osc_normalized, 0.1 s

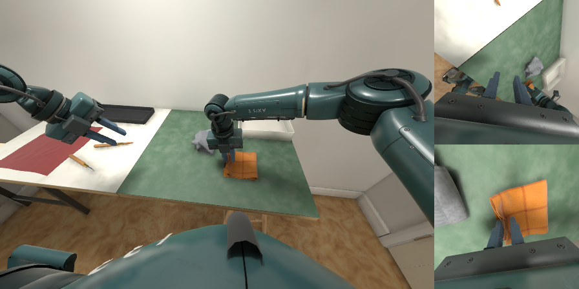R 459 10 768, 0 -21 -98, -1 -98 21, 15. L 384 338 903, 36 -35 -86, 61 -61 51, 30. Base. Camera 111 11 1176, 71 9 -70, 13 -99 0

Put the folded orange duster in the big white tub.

[-0.001, 0.041, -0.002, 0.000, 0.000, 0.000, 0.72, 0.000, 0.000, 0.000, 0.000, 0.000, 0.000, 0.46, 0.000, 0.000, 0.000]
